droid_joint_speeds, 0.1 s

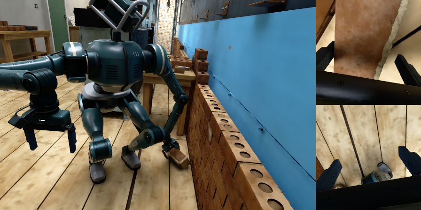R joints 84 73 -78 113 -89 97 -107, 402 -343 616, 0 0 -100, -54 -84 0, 110. L joints 10 40 -110 60 4 -43 101, 60 428 72, 2 42 -91, -2 -91 -42, 110. Torso joints 23. Base. Camera 946 -329 979, -77 50 -40, 52 85 7

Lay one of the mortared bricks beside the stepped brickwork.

[0.00, 0.00, 0.00, 0.00, 0.00, 0.00, 0.00, 0.00, 0.03, 0.15, 0.01, 0.22, -0.08, 0.14, 0.02, 0.00, 0.000, 0.000, 0.000, 0.00]
